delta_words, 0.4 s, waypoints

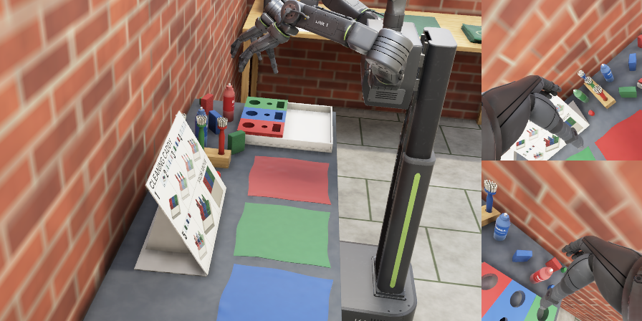R 52 711 1995, 0 100 0, -99 0 16, 81, tips 13 -10 103, 18 89 104, 3 90 105, -11 90 102, -24 88 86. L 81 609 1606, 0 100 0, 99 0 -16, 81, tips 13 10 103, 18 -89 104, 3 -90 105, -11 -90 102, -24 -88 86. Base. Camera 996, 2 50 87, 100 -4 0

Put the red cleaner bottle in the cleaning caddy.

R right 1 up 1 near 1 tipaway 0 L right 1 near 2 tipaway 0 B510488506
